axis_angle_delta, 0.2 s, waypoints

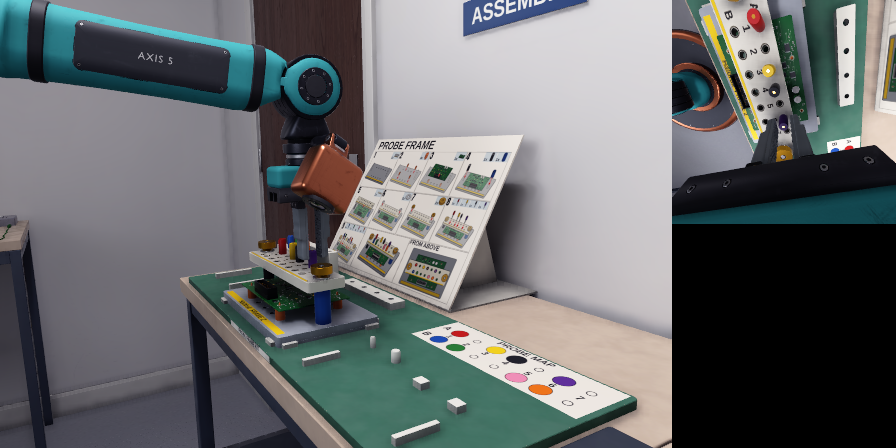R 528 -87 113, 0 0 -100, 100 -7 0, 18. Camera 178 -729 265, 51 84 -16, 85 -52 -3

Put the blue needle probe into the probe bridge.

position: 0.5 1.5 2.8; rotation: 0.40 0.91 0.08 0.1
